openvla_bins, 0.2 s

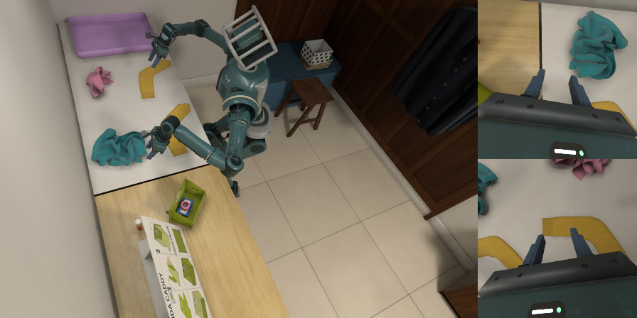R -482 -537 1606, -59 62 51, -45 -78 43, 50. L -403 -33 1300, -61 51 61, -21 -84 50, 48. Base. Camera 1300, 18 -54 -82

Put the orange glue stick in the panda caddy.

128 128 128 128 128 128 116 129 158 108 132 117 109 111 128 128 128
